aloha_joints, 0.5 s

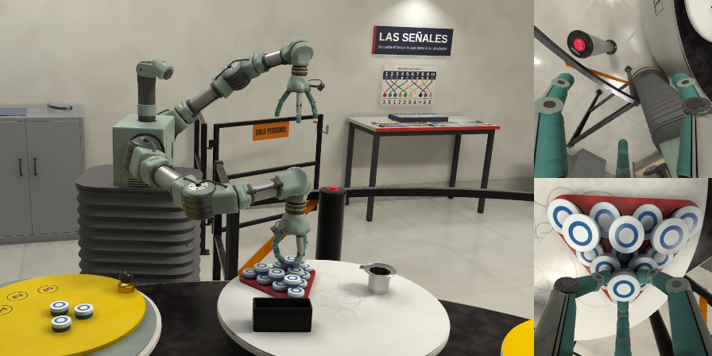R joints 75 58 -66 80 -143 124 48, 528 -445 158, 0 0 -100, -33 94 0, 41, tips 0 -27 146, 25 14 146, -25 14 146. L joints 131 5 -117 39 -101 139 -112, 560 102 500, 0 0 -100, 0 -100 0, 142, tips 0 82 147, 71 -41 147, -71 -41 147. Torso joints 335. Base. Camera 394 -2067 837, 3 97 -26, 100 -2 4
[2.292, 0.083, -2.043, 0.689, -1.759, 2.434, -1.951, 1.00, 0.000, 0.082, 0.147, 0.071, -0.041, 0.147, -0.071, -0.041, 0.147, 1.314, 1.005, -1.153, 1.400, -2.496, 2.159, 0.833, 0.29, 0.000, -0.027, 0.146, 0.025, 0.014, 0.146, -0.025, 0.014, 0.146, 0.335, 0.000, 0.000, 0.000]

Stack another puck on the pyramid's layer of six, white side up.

[2.292, 0.083, -2.044, 0.689, -1.759, 2.434, -1.951, 1.00, 0.000, 0.082, 0.147, 0.071, -0.041, 0.147, -0.071, -0.041, 0.147, 1.314, 1.007, -1.153, 1.402, -2.496, 2.160, 0.834, 0.35, 0.000, -0.033, 0.147, 0.029, 0.017, 0.147, -0.028, 0.016, 0.147, 0.335, 0.000, 0.000, 0.000]
